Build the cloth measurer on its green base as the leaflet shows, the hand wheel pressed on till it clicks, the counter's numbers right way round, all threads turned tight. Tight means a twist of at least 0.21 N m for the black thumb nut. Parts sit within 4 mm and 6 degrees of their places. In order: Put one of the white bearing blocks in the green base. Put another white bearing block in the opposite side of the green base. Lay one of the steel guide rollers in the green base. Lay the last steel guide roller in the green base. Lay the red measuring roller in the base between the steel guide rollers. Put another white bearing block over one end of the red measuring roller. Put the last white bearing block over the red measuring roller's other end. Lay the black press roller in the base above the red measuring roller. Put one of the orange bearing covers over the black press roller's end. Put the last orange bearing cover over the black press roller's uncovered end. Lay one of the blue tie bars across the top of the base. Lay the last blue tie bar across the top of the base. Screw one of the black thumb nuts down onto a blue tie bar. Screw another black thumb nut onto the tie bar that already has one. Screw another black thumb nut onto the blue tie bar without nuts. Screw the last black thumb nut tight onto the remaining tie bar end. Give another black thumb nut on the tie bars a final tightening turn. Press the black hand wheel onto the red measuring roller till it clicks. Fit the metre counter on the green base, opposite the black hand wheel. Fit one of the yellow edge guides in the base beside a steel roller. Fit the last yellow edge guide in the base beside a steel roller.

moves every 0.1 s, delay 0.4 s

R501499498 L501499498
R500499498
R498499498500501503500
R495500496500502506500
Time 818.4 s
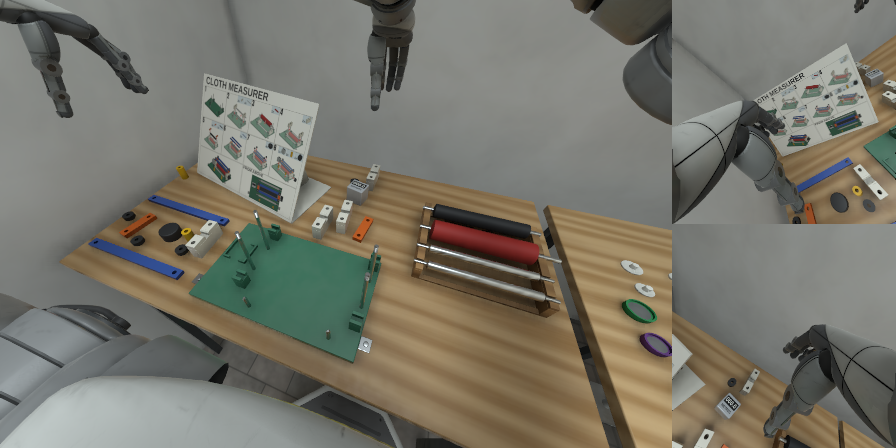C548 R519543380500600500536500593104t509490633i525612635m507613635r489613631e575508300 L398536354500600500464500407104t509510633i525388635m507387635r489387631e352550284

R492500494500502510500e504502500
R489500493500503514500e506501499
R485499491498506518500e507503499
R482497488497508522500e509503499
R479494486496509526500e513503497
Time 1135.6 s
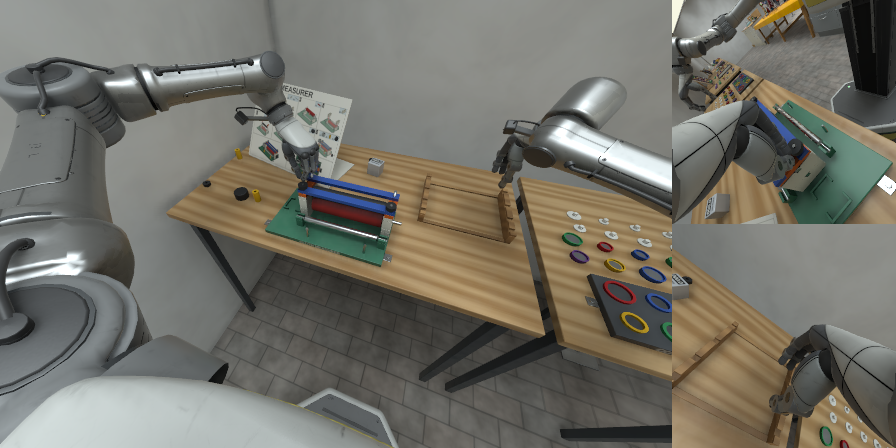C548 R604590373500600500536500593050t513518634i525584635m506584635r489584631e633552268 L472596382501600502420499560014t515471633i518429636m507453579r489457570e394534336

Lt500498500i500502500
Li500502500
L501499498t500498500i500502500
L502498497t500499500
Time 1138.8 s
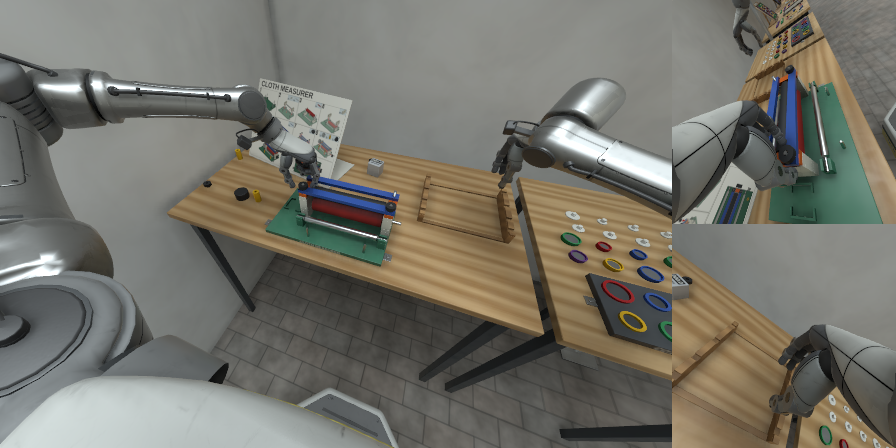C548 R604590373500600500536500593050t513518634i525584635m506584635r489584631e633553269 L472601378499600500401499487024t514477634i517421635m507453580r489457571e381528325

Lt501495500i500507499
hold
Lt501496500i500504500
Li500504500
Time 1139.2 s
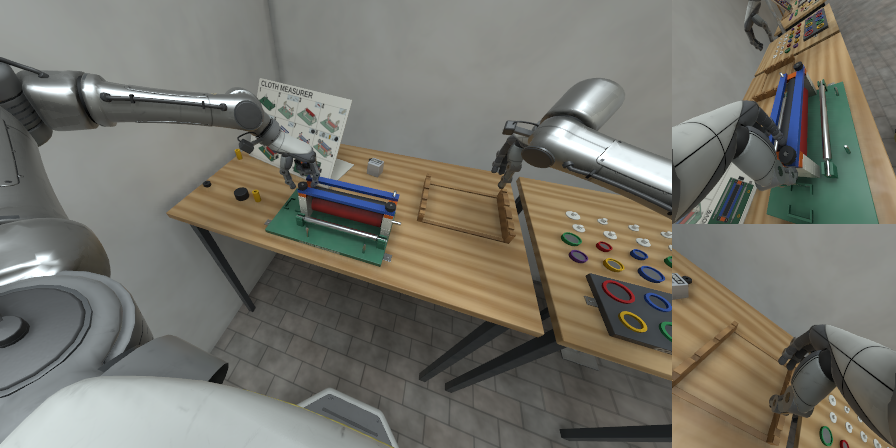C548 R604590373500600500536500593050t513518634i525584635m506584635r489584631e633553268 L472601378500600500401500485023t514476634i516422636m507453580r489457571e380528324

Lt500496500i500504500
Lt500496500i500504500
Lt500499500i500505500
Lt501489497i502512497m500500499r500500499
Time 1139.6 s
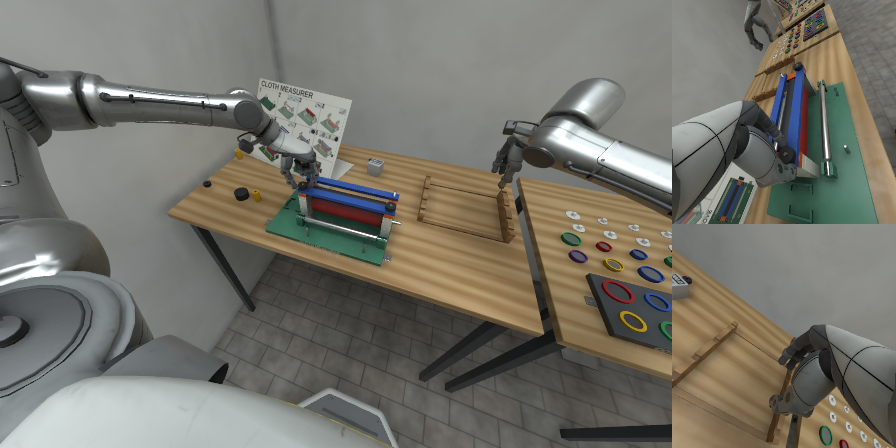C548 R604590373500600500536500593050t513518634i525584635m506584635r489584631e633553268 L472601378500600500401500485014t515471634i516428635m507453580r489457571e380528324

Lt503473490i505526489m500500497r500500497
Lt505460481i508538480m500500496
Lt505460481i507538480r500500497
L500499498500509500500t505460481m500500497r500500497
L500499499500522500500t505460481m500500497r500500497
L500499499500528500500t505460481m500500497r500500497
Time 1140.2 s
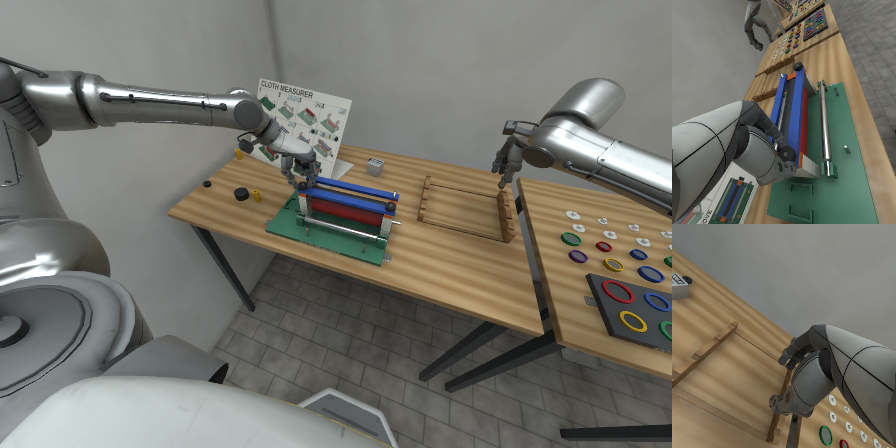C548 R604590373500600500536500593050t513518634i525584635m506584635r489584631e633553268 L472601378500600500401500485009t516468634i518432635m507453578r489457569e380528324

L501499499500529500500t505461481i508539480m500500497r500499497e520507518
L501498498500520500500t505462482m500500497r500499497
L501498498500508501500t504462482m500500497
Lt504462482m500500497r500499498
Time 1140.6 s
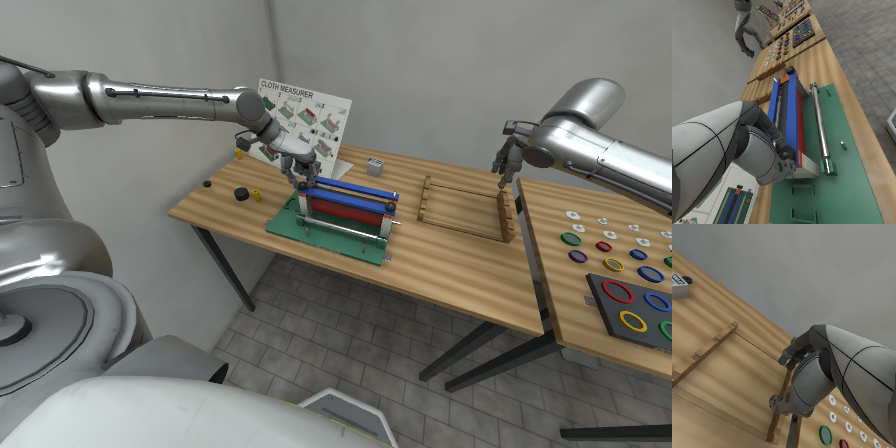C548 R604590373500600500536500593050t513518634i525584635m506584635r489584631e633553268 L472601378500600500400500506008t516467634i516432635m507453574r489457565e383531328

Lt504462482m500499498
L501499498500502500500t504462482m500499498r500499499
L501498499500509500500t504462482m500499499r500498499
L501498499500518500500t504461482
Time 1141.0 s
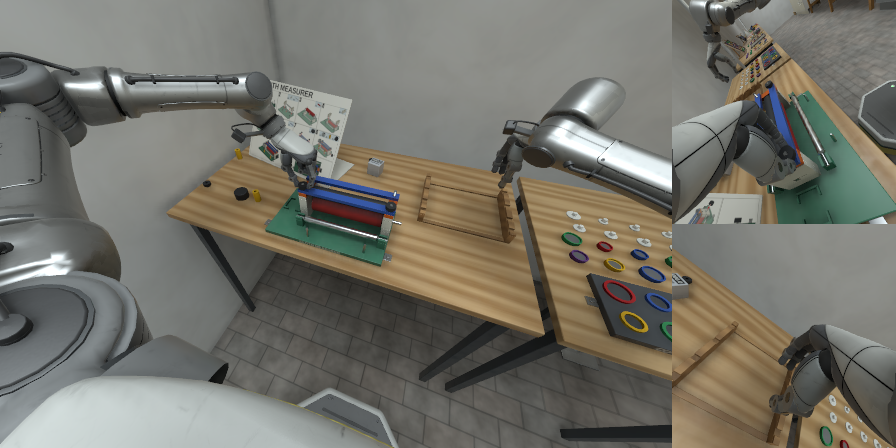C548 R604590373500600500536500593050t513518634i525584635m506584635r489584631e633552268 L472601377500600500404500529008t516466633i516431635m507453570r489456562e386531330

L502498498500523501500t504462482
L502498498500524501500t504462482
L502498499500516500500t504462482
L501498499500507500500t504462482
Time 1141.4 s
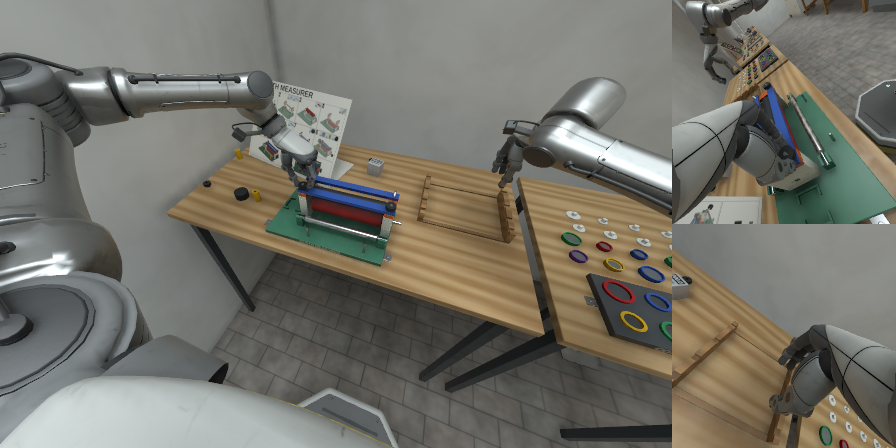C548 R604590373500600500536500593050t513518634i525584635m506584635r489584631e633552268 L472601378500600500407500537009t516466633i516431635m507452568r489453560e389533332

L501498498t504462482
Lt504462482
Lt504462482
L502498498500509501500t504462482
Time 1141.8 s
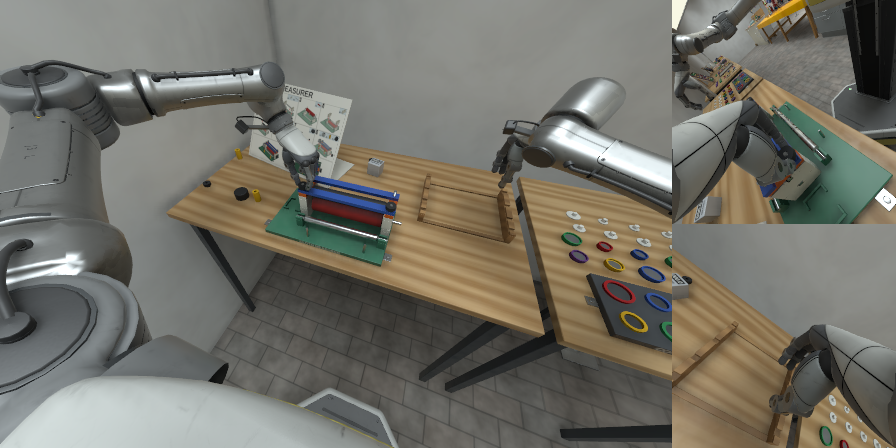C548 R604590373500600500536500593050t513518634i525584635m506584635r489584631e633552268 L472601378500600500420500560009t516466633i516431635m507451568r489453560e393535336

L502498498501518501500t504462482
L502498499501523500500t504462482
L502498498500523500500t504462482e523504513
L502498498500516501500t504462481i508540479
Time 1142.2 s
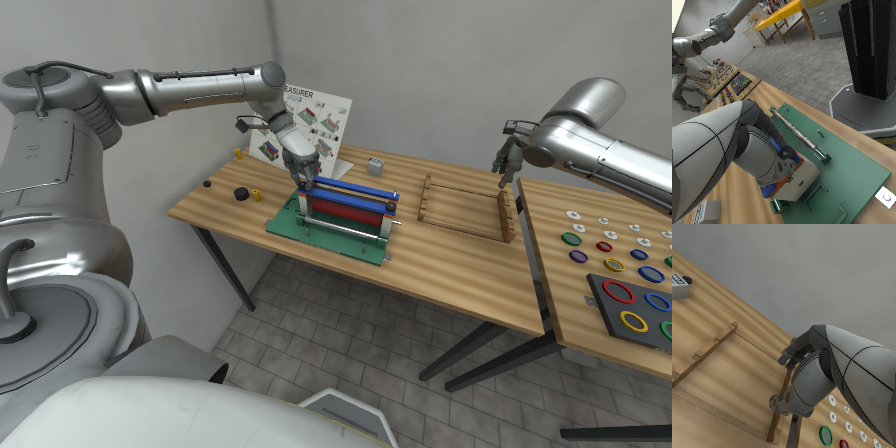C548 R604590373500600500536500593050t513518634i525584635m506584635r489584631e633552268 L472601378500600500423500564009t516466633i516431635m507451568r489453560e395536337

Lt504462482
Lt504462482i508540479
Lt504462482
L501499498500500500500t504462482
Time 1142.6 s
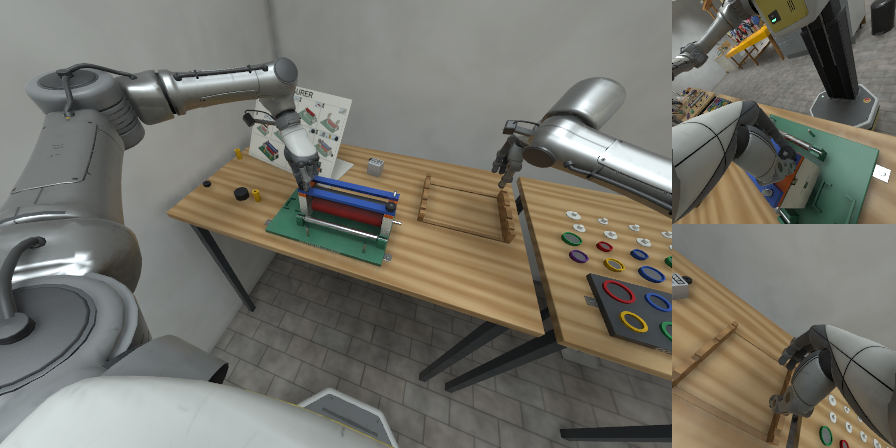C548 R604590373500600500536500593050t513518634i525584635m506584635r489584631e633552268 L472601378500600500444500583009t516466633i516431635m507451568r489453560e401537340

Lt504462482
Lt503462482
Lt503462482
Lt503464483i508539480
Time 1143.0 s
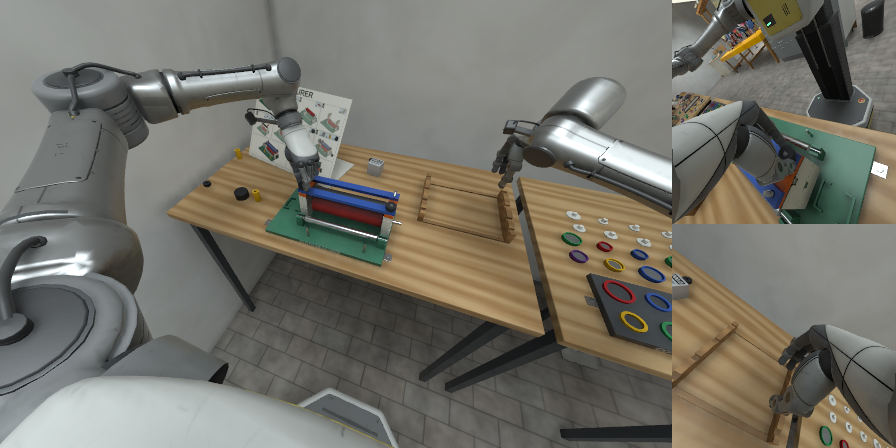C548 R604590373500600500536500593050t513518634i525584635m506584635r489584631e633552268 L472601378500600500444500583009t516466633i516430635m507451568r489453560e401537340

Lt501482494i503520493
Lt500501500i500500501
Li500499500
hold
Lt500499499i500500499
Lt500500499i500499500
Lt499504500i500495500m500500501r500501501
Lt498509500i500491500m500501506r500502505
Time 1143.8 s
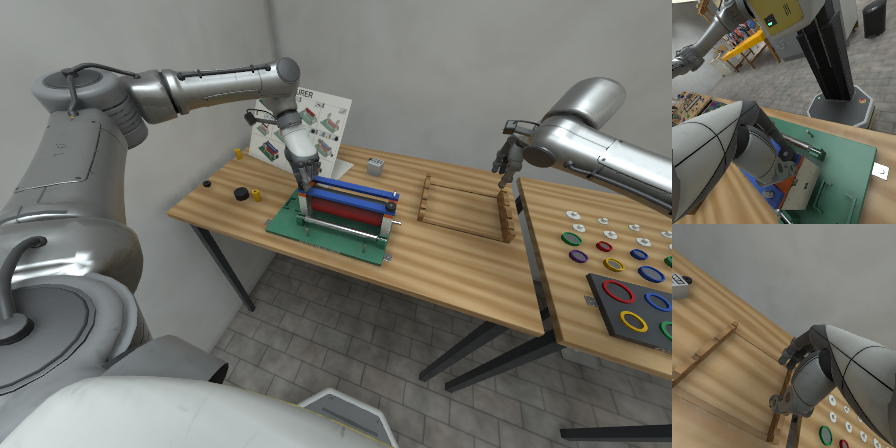C548 R604590373500600500536500593050t513518634i525584635m506584635r489584631e633552268 L472601378500600500444500583013t515469634i516429635m507451568r489453560e401537340

Li500493500r500503507
Lt499504500i500498500m500500506r500503507
Lm500500506r500501506
Lm500501506
L499489499m500500502
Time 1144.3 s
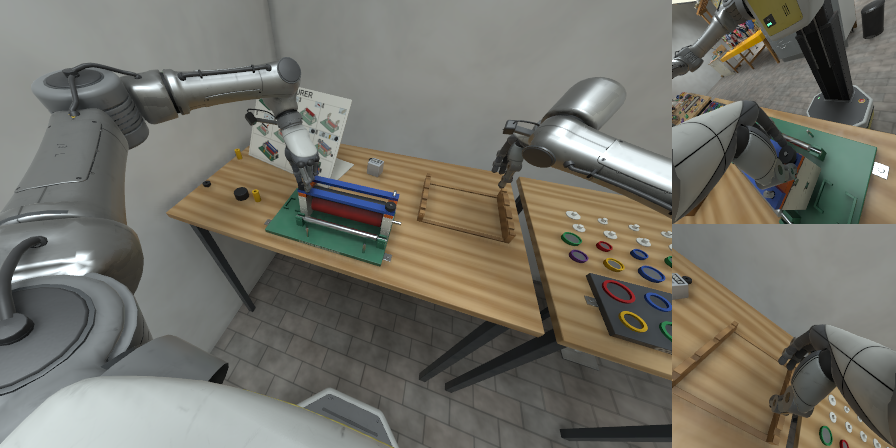C548 R604590373500600500536500593050t513518634i525584635m506584635r489584631e633552268 L472601378500600500445500583022t514476634i516422635m507452571r489455563e401537341

L499473499501499500500m500500502r500500501
L494466501502493501500
L486470504503486501500
L478479508503483500500
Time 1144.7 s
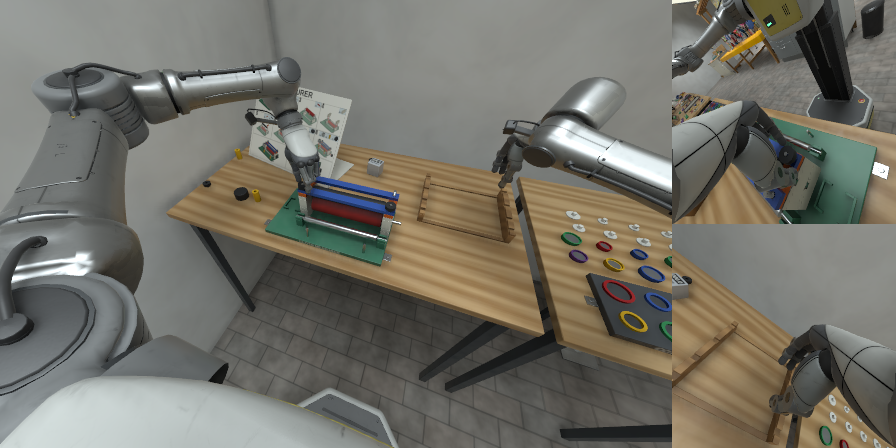C548 R604590373500600500536500593050t513518634i525584635m506584635r489584631e633552268 L472600378500600500445500583025t514478634i516421635m507453579r489456570e401536340

L471487511503482500500e480490485
L468494513503481500500e480492485
L467497514503482500500e480496484
L465499514503482500500e481497484
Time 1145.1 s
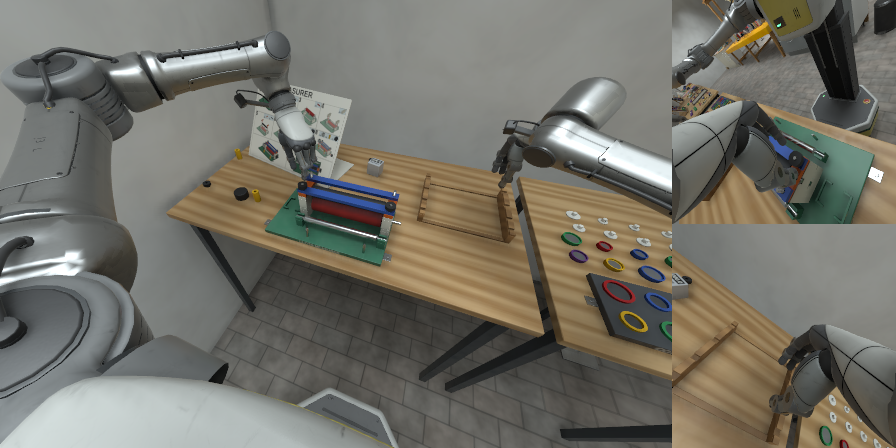C548 R604590373500600500536500593050t513518634i525584635m506584635r489584631e633552268 L468588380499600503434496575025t514478634i516421635m507453580r489456571e394530336

L465499514504482501500
L465498514504481501500
L465499513503481500500
L465499513503482500500
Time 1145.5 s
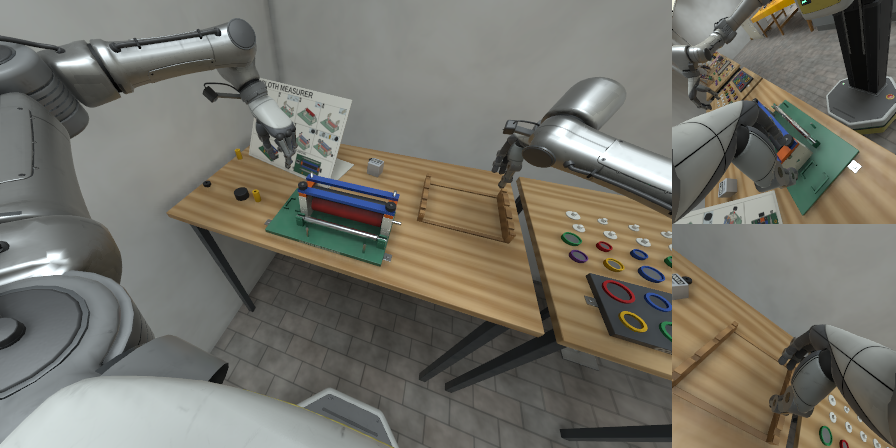C548 R604590373500600500536500593050t513518634i525584635m506584635r489584631e633553268 L454586386497600507416494553025t514478634i516421635m507453580r489456571e385527328

L465499514504482501500
L465499514504482501500
L466498514504482501500
L466498514503482501500
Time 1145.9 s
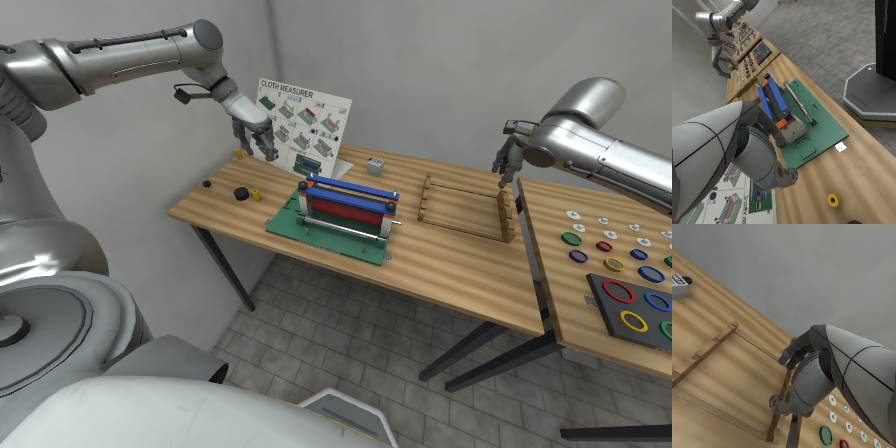C548 R604590373500600500536500593050t513518634i525584635m506584635r489584631e633553268 L438586393494599510404492527025t514478634i516421635m507453580r489456571e377526320

L466499514503482500500e495497493
L465499514504481500500
L466498514504481501500
L466499514504482501500
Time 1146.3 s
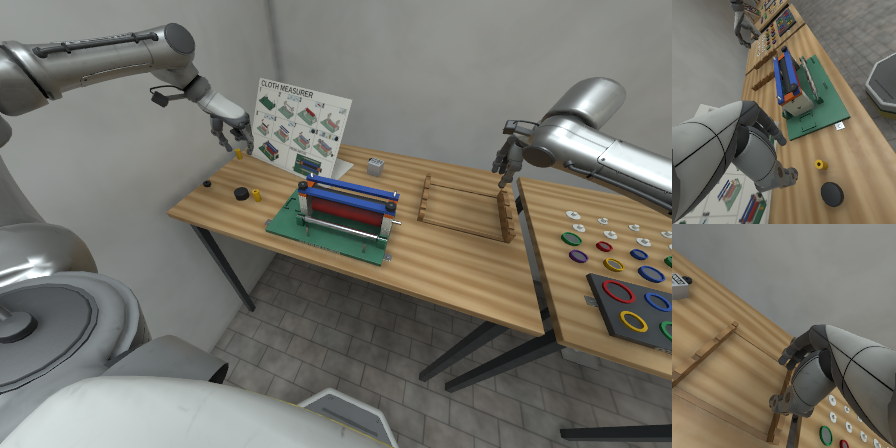C548 R604590373500600500536500593050t513518634i525584635m506584635r489584631e633553268 L423586400490599513401490499025t514478634i516421635m507453580r489456571e372526315

L466499514504482501500
L466499514504482501500
L467500513504482501500
L470505512504481501500
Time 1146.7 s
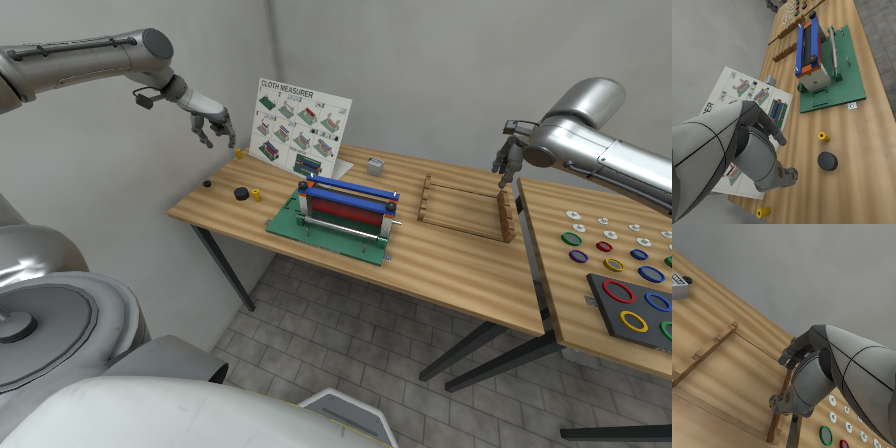C548 R604590373500600500536500593050t513518634i525584635m506584635r489584631e633553268 L407586407486598514405491471025t514478634i516421635m507453580r489456571e369525311

L474511511504481501500
L479519509504482500500
L484526507503482500500
L487531505503482501500
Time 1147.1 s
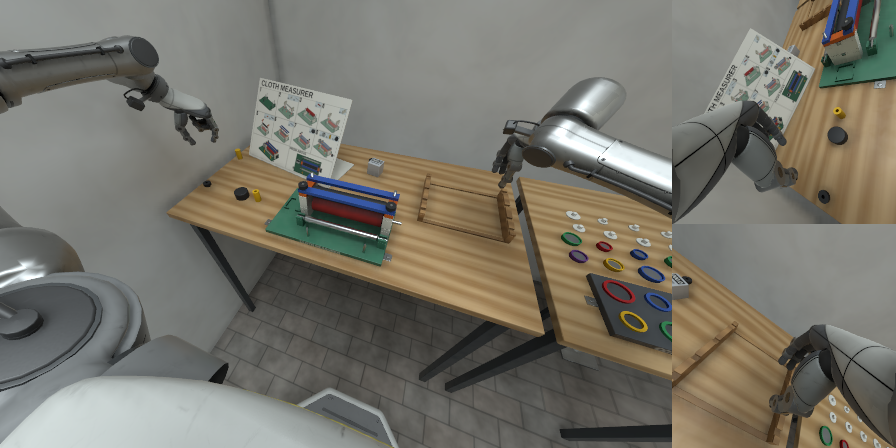C548 R604590373500600500536500593050t513518634i525584635m506584635r489584631e633553268 L392586414481597514417492445025t514478634i516421635m507453580r489456571e368526308

L489535504504482501500e502506506
L491536504504482501500e503508507
L492534504504482501500
L495532502503487501500
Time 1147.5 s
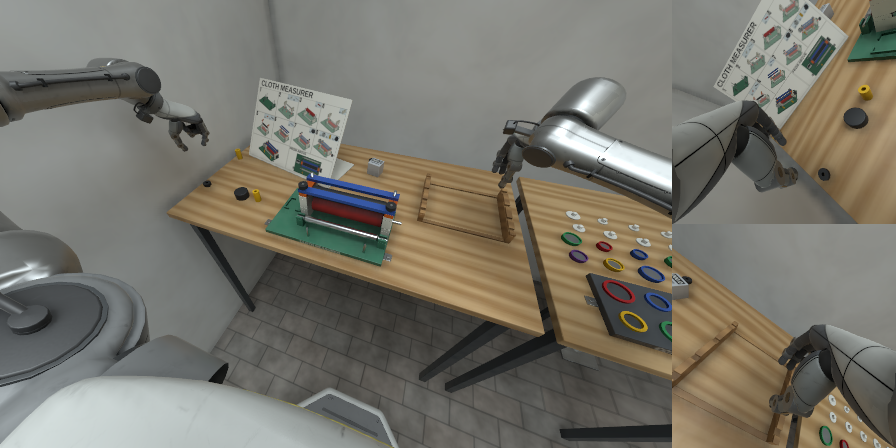C548 R604590373500600500536500593050t513518634i525584635m506584635r489584631e633553268 L382596418478597512436494424025t514478634i516421635m507453580r489456571e367528308

L498527500502493500500
L500518499502497500500
hold
L501500498
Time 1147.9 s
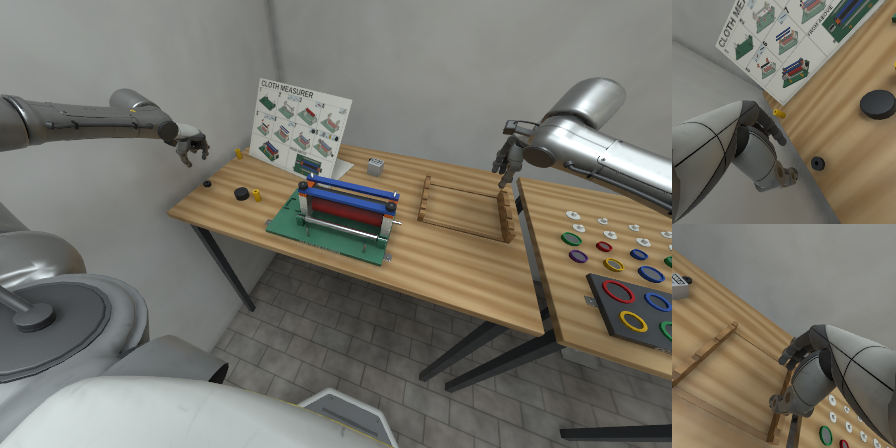C548 R604590373500600500536500593050t513518634i525584635m506584635r489584631e633553268 L377611420473596510458498409025t514478634i516421635m507453580r489456571e367532311

L501498498500500500500
hold
hold
L500505499
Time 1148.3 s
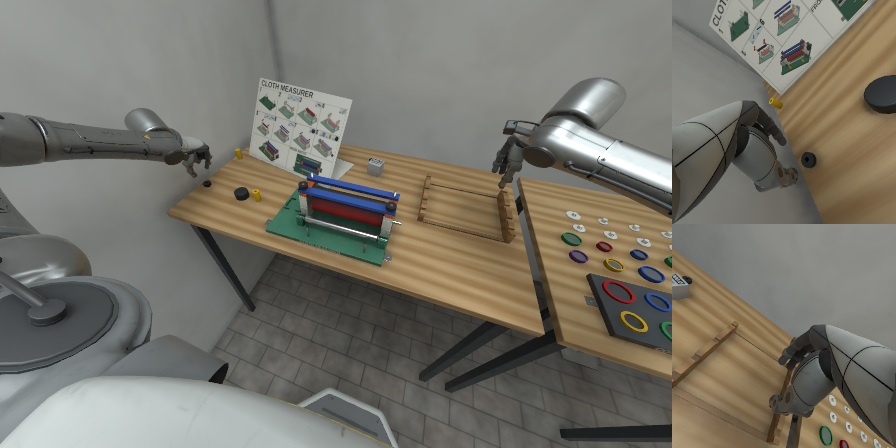C548 R604590373500600500536500593050t513518634i525584635m506584635r489584631e633553268 L377618420473596510462499407025t514478634i516421635m507453580r489456571e368534311

L500516499501498500500
L500522498
L500522498
L500519498
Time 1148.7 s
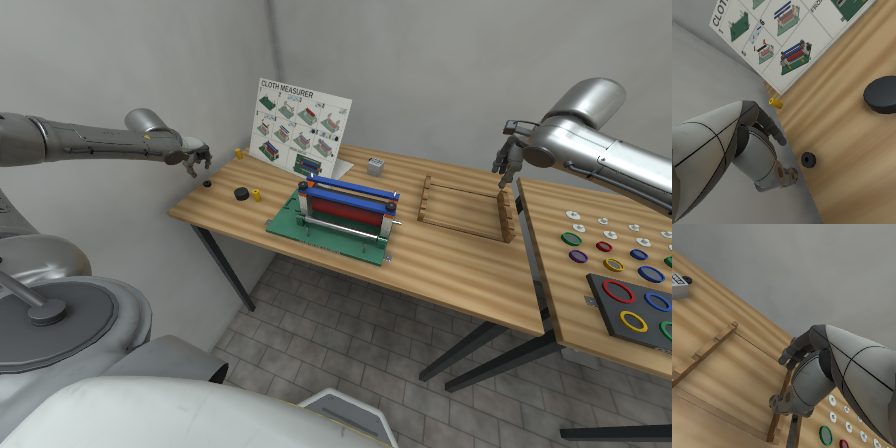C548 R604590373500600500536500593050t513518634i525584635m506584635r489584631e633553268 L377618420473596510462499407025t514478634i516421635m507453580r489456571e368535312

L501516499
L501510499
hold
L500499498
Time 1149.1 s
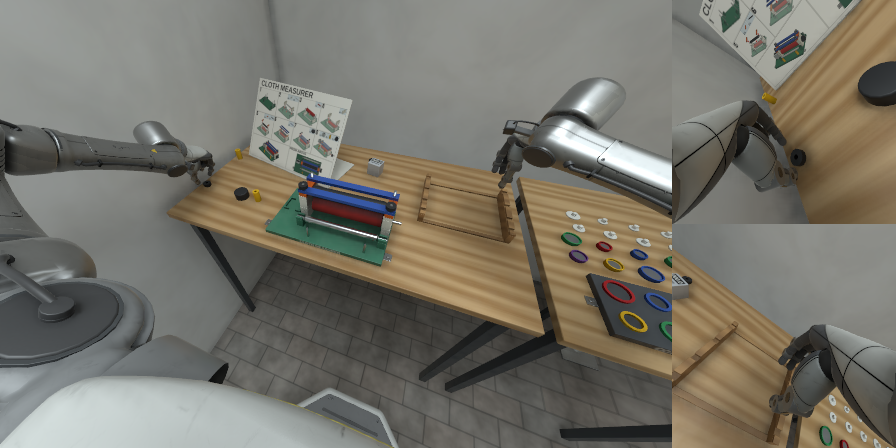C548 R604590373500600500536500593050t513518634i525584635m506584635r489584631e633553268 L376628420473596510464500407025t514478634i516421635m507453580r489456571e368540314

Lt500501500
Lt500498500i500504500
L501499499500499501500t500496501i500505500
Li500505500
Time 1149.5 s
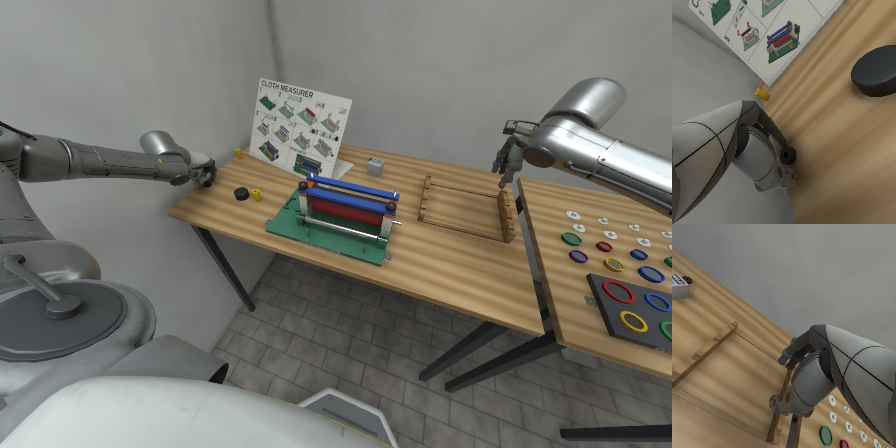C548 R604590373500600500536500593050t513518634i525584635m506584635r489584631e633553268 L376632420473596510464500407025t514478634i516421635m507453580r489456571e368542314

L501499498500500500500t500496500i500505500
Lt501495500i500506500
Lt501495500i501506500
Lt501496500i501506500
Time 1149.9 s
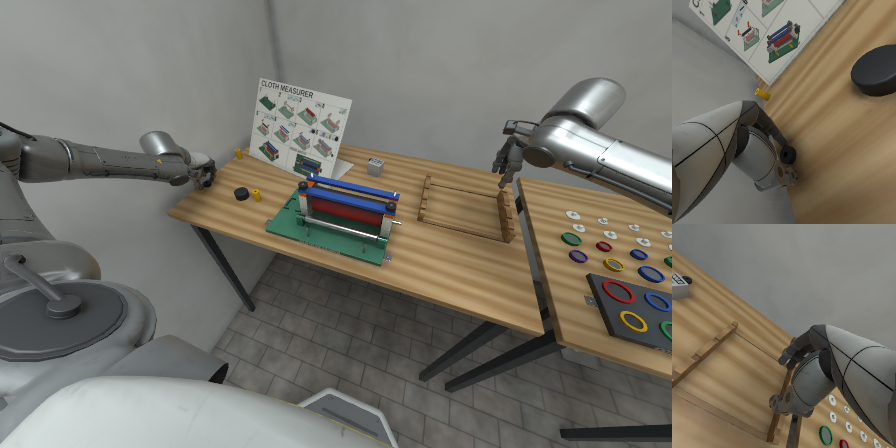C548 R604590373500600500536500593050t513518634i525584635m506584635r489584631e633553268 L376632421472595510465500406021t514476634i516424635m507453580r489456571e369542314

Lt501496500i501507500
Lt500496499i501506498
Lt501490497i502512496m500500497r500500498
Lt502483495i503517494r500500497
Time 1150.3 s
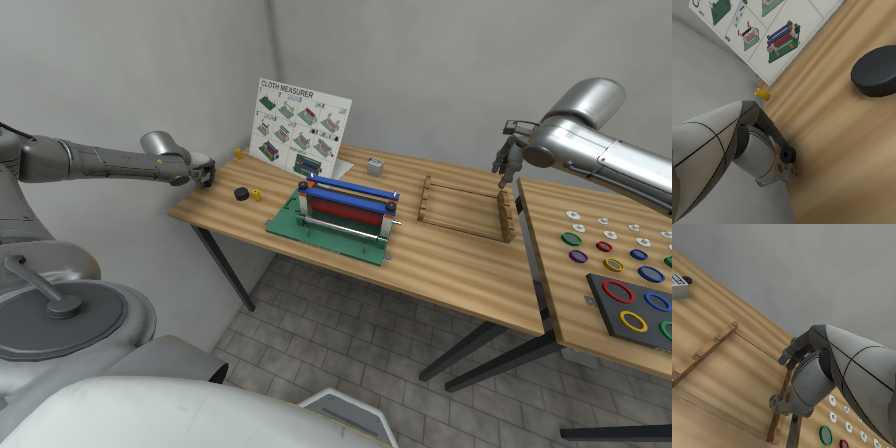C548 R604590373500600500536500593050t513518634i525584635m506584635r489584631e633553268 L376632420472596510464500407014t515470634i516428636m507453580r489456571e368542314

Lt501483495m500500496r500500497
Lt501483495i502517495m500500497r500500497
Lt501484496m500500497r500500497
Lt501484496m500500497r500500497
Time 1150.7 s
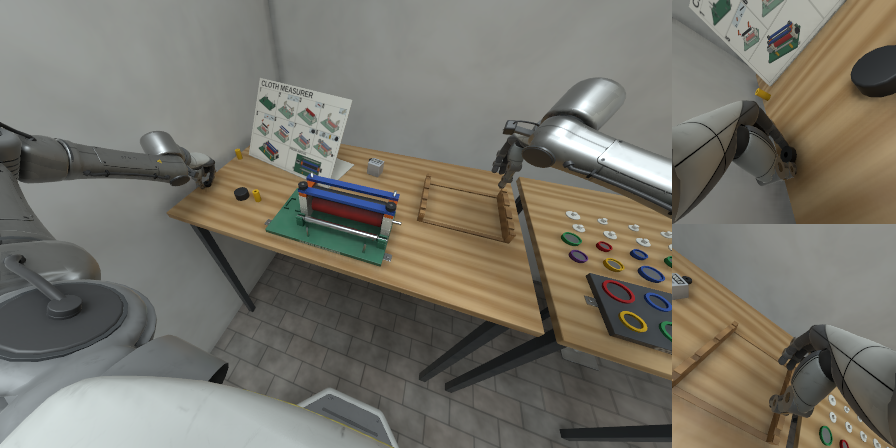C548 R604590373500600500536500593050t513518634i525584635m506584635r489584631e633553268 L376632420472596510464500407011t515469634i517431635m507453579r489456570e368542314

Lt501484495m500500497r500499497
Lt502484495m500500497r500499497
L503490498500501500500t501484495m500500497r500499497
L509477496500502500500t501484496m500500497
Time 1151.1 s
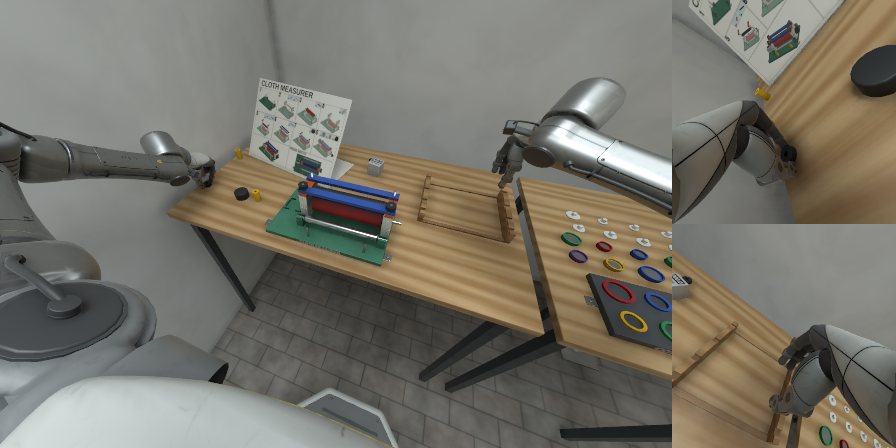C548 R604590373500600500536500593050t513518634i525584635m506584635r489584631e633553268 L376632420472596510464500407010t515468634i516431635m507453575r489456566e368542314

L522472492500505500500t501484496m500500497r500499498
L538476488500509500500t501484495m499499498
L547480485500512500500t502483495r500498499
L550482485500512500500t502483495m500499499e502490500
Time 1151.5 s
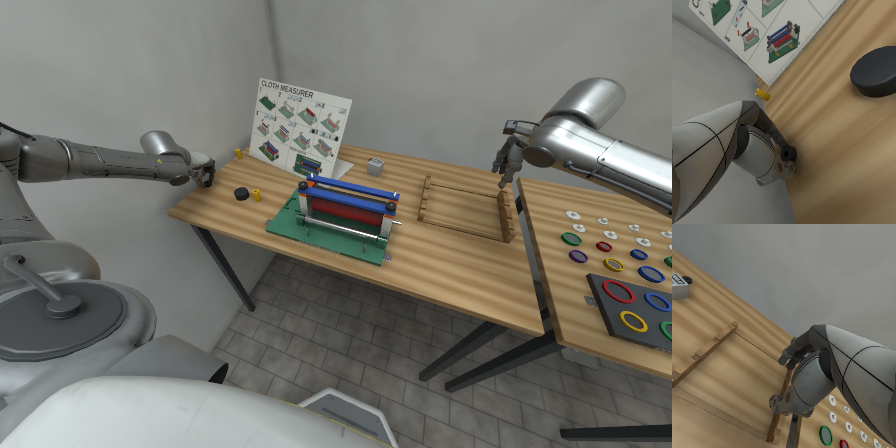C548 R604590373500600500536500593050t513518634i525584635m506584635r489584631e633553268 L377629420473596511464500407010t515468634i516431635m508453571r489455562e368539313

L549483485500512500500t501484495
L550482485499512500500t501484495
L549482484499512500500t501484495
L549482484500513499500t501484495
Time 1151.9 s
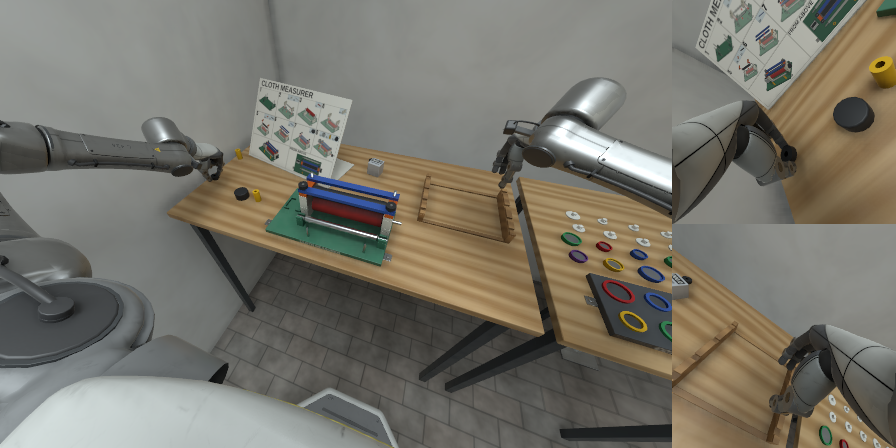C548 R604590373500600500536500593050t513518634i525584635m506584635r489584631e633553268 L394619416474595515451500413011t515468634i516431635m507452568r489453560e367534310

L549482484500513499500t501484495
L549482485500512500500t501484495
L550483485499512500500t501484496
L550482485499512499500t501484496e512496514
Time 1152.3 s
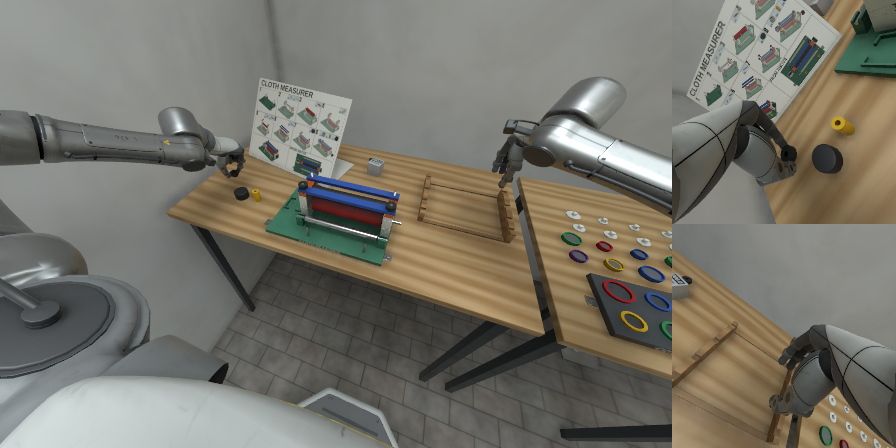C548 R604590373500600500536500593050t513518634i525584635m506584635r489584631e633552268 L415612410477595519436499423011t515468634i516431635m507451568r489453560e367531310

L549482485500512499500t501484496e513496515
L549482484500512500500t501483495e514497516
L548482485500512500500t501483495e517496518
L549483485500512499500t501483495e518498519
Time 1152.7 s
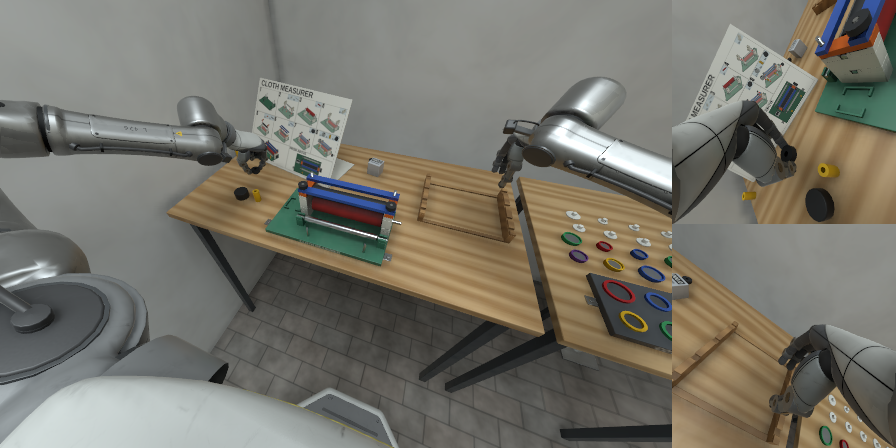C548 R604590373500600500536500593050t513518634i525584635m506584635r489584631e633552268 L437605404481595523423499437011t515469634i516431635m507451568r489453560e370530314

L548482485500512500500t501484495
L546483485499512500500t501484495
L537490488499509499500t501484495
L524500492500506499500t501484495
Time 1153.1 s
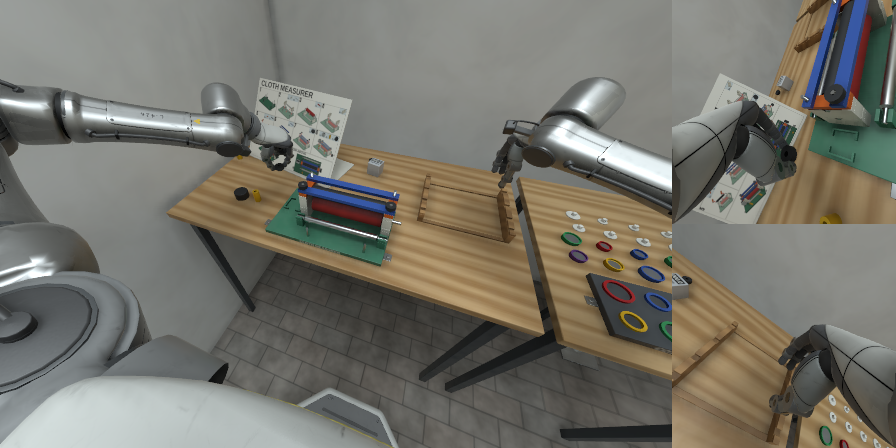C548 R604590373500600500536500593050t513518634i525584635m506584635r489584631e633552268 L458597398485595526412500452011t515468634i516431635m507451568r489453560e376528320

L511504496t501484495
L503502498500501500500t501484495
Lt501484496
Lt501484496
